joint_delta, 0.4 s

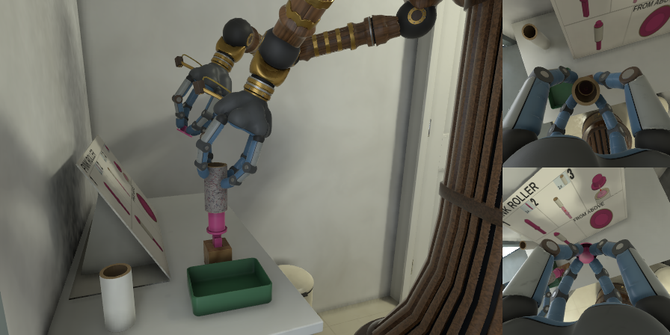R joints 24 77 -88 93 53 -72 -142, 829 44 297, 49 18 -86, -70 -51 -50, 23, tips 0 -21 178, 21 0 177, 0 22 178, -22 0 178. L joints 45 105 -124 113 57 -46 -138, 741 259 222, 46 1 -89, 65 -69 32, 47, tips 0 33 179, 34 0 178, 0 -34 179, -34 0 179. Torso joints 501. Camera 698 944 394, -4 -97 -23, -100 4 0

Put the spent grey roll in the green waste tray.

R500500500500500500500485t500509495i491499495m498486493r513500493 L546555583531601467429485t500498499i498500499m500505498r504500498
